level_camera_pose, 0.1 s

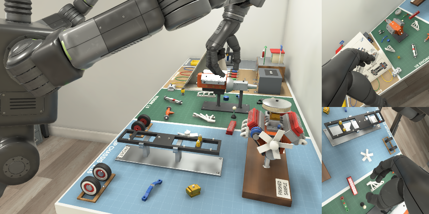R 193 202 779, 33 94 6, -93 33 -17, 30, tips 15 25 124, 23 69 125, 6 70 125, -10 40 66, -21 39 60. L -89 66 1228, 0 100 0, -93 0 36, 96, tips 15 12 123, 21 -106 124, 4 -106 125, -13 -107 122, -28 -104 102. Base. Camera 1181, -1 38 93, 100 2 0
R548551445533594506407533483030t500500500i500500500m500500500r500500500l500500500 L478517557500600500407500536096t500500500i500500500m500500500r500500500l500500500 B500500500

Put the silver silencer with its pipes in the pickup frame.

R548550445532595498406532507030
